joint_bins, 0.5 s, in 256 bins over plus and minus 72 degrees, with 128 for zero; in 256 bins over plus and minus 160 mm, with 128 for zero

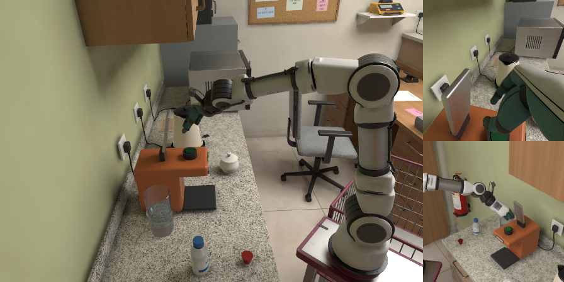R joints 62 5 -7 103 139 -33 -75, 450 -692 339, 41 -41 -82, -70 -71 0, 14, tips 15 26 124, 16 66 125, 7 43 74, -10 40 66. Camera 1038 18 812, -61 -61 -50, -69 72 -3

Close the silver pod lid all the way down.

128 139 131 93 143 104 109 31 128 123 130 127 132 130 128 128 129 128 128 128
